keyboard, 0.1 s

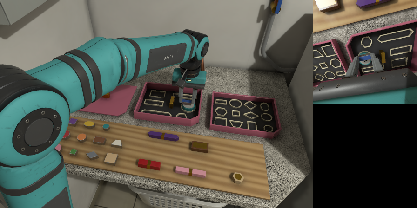R 100 600 677, -1 100 0, -98 -1 20, 35. Camera 678, -2 68 74, 100 2 0

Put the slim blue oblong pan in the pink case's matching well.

> d21 w8 x7
